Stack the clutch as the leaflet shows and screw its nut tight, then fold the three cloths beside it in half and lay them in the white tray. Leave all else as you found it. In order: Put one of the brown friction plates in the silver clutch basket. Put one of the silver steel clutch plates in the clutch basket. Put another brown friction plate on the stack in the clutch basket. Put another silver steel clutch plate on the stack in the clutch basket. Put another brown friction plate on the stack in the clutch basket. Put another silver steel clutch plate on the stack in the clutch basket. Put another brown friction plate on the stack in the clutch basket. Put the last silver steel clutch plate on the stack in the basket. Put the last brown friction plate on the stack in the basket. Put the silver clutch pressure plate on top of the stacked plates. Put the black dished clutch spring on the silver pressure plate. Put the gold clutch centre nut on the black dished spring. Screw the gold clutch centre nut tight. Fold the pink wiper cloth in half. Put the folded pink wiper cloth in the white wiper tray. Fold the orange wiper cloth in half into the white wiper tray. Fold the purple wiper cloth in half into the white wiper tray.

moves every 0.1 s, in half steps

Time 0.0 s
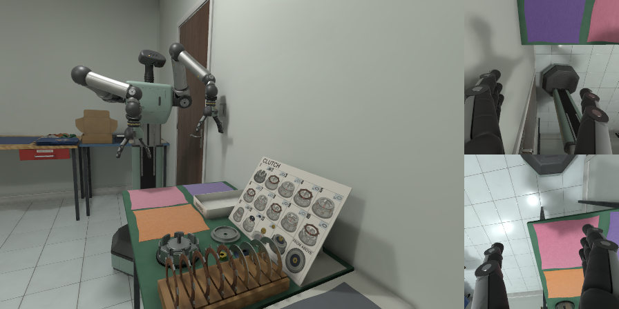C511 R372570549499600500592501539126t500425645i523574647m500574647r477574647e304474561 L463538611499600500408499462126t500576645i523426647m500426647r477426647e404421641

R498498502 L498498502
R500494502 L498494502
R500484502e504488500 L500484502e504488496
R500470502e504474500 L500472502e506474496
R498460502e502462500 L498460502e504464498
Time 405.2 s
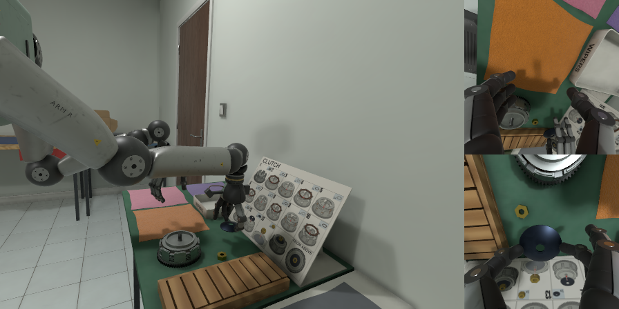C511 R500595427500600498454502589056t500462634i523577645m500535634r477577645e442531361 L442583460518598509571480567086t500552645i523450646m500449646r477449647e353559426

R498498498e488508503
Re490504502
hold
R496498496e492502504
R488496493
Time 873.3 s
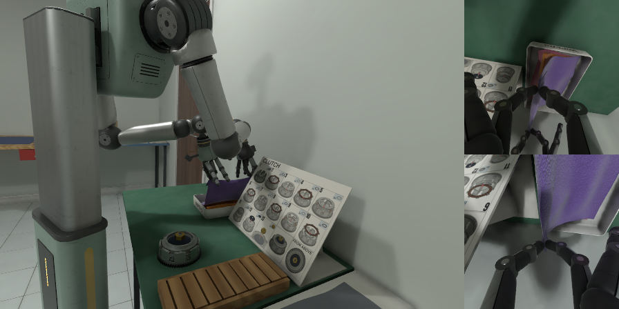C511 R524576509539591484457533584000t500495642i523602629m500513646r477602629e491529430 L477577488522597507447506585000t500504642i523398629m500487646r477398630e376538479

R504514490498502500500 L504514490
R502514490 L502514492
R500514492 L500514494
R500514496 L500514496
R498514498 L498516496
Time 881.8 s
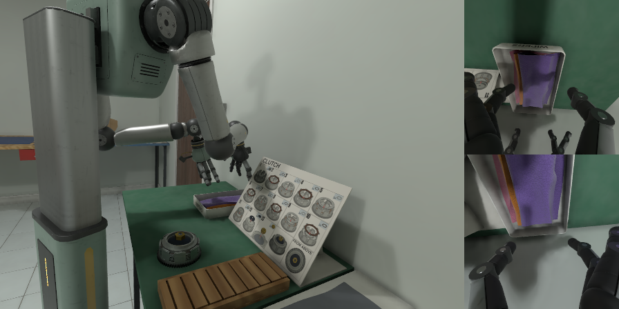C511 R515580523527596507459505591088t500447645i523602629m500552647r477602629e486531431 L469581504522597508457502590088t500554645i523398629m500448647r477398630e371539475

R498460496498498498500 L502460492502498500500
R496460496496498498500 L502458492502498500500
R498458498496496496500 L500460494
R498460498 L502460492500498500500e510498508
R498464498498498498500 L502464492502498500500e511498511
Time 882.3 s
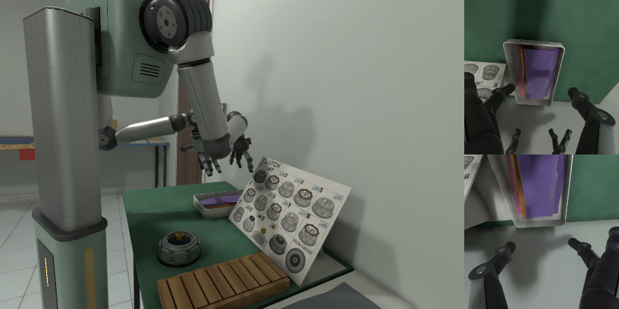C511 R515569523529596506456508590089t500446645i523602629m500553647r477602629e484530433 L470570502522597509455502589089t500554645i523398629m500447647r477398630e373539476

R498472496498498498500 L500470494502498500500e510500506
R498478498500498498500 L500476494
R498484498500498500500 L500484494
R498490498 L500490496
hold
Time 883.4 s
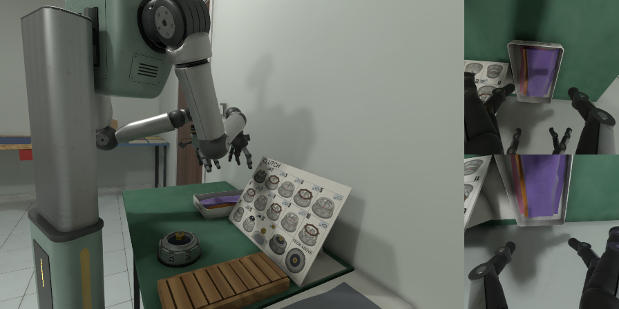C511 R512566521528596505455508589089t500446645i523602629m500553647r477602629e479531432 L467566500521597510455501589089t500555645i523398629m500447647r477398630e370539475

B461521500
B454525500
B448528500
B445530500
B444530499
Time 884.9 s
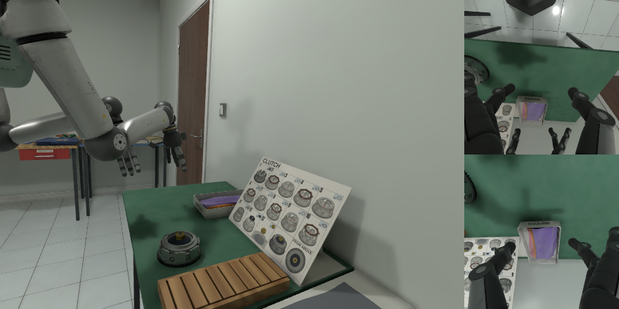C511 R445565490530595505455509589089t500446645i523602629m500553647r477602629e414530402 L399565469522597510454501589089t500555645i523398629m500447647r477398630e305539444

L504500498
hold
hold
hold
hold
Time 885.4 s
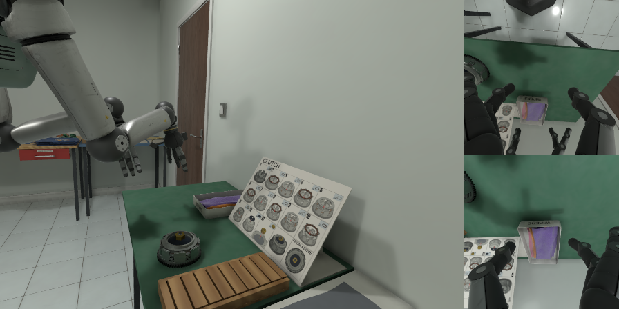C511 R445565490529595505455509589089t500446645i523602629m500553647r477602629e414530402 L400566469522597510454501589089t500555645i523398629m500447647r477398630e305539444

hold
hold
hold
hold
hold
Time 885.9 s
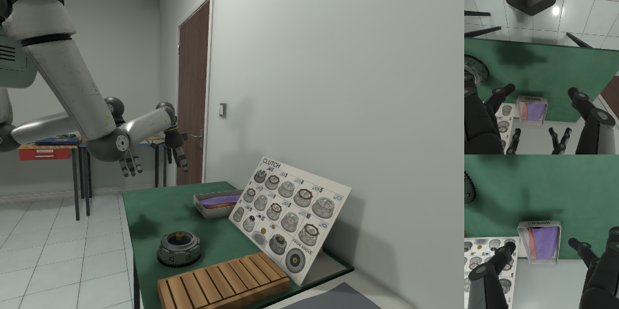C511 R445565490529595505455509589089t500446645i523602629m500553647r477602629e414530402 L400566469522597510454501589089t500555645i523398629m500447647r477398630e305539444

hold
hold
hold
hold
hold
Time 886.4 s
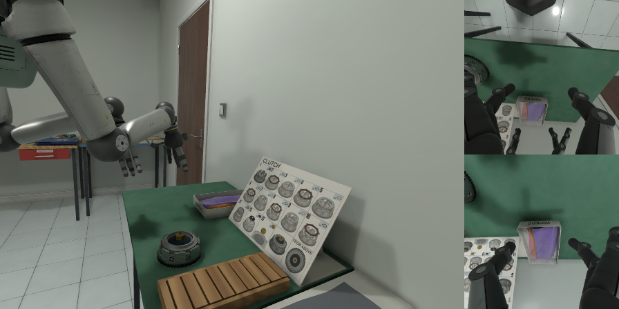C511 R445565490529595505455509589089t500446645i523602629m500553647r477602629e414530402 L400566469522597510454501589089t500555645i523398629m500447647r477398630e305539444

hold
hold
hold
hold
hold
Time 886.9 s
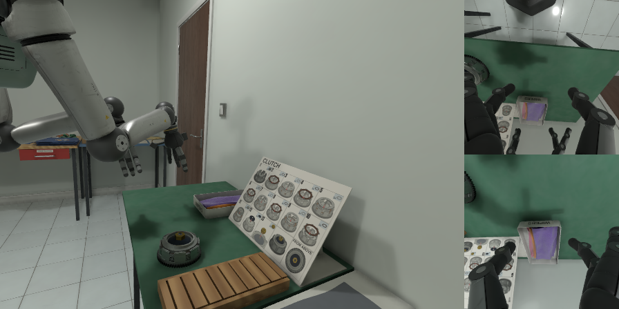C511 R445565490529595505455509589089t500446645i523602629m500553647r477602629e414530402 L400566469522597510454501589089t500555645i523398629m500447647r477398630e305539444

done
